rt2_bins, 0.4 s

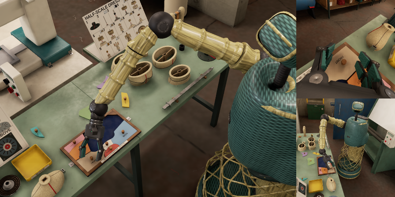R 819 219 811, 4 78 -63, 100 -5 0, 69. Camera 385 977 2176, 13 -64 -76, -99 -17 -2

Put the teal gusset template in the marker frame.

0 129 128 149 128 128 128 0
